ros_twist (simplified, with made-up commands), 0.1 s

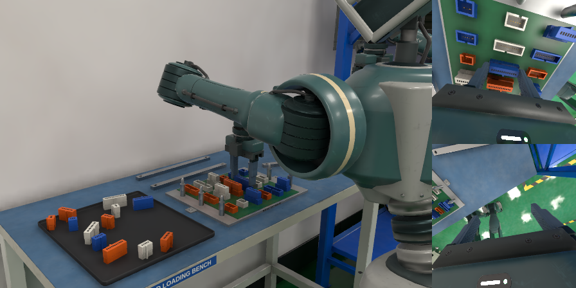R 363 -357 272, -1 0 -100, -13 -99 0, 110. L 462 45 45, 1 0 -100, -98 -17 -1, 61. Base. Camera -439 720 483, 81 -52 -29, -54 -84 1

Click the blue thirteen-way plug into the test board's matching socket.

right_twist: {linear: {x: 0.000, y: 0.000, z: 0.000}, angular: {x: 0.00, y: 0.00, z: 0.00}}
right_gripper: {position: 0.110}
left_twist: {linear: {x: 0.000, y: 0.000, z: 0.000}, angular: {x: 0.00, y: 0.00, z: 0.00}}
left_gripper: {position: 0.074}
cmd_vel: {linear: {x: 0.000, y: 0.000}, angular: {z: 0.00}}
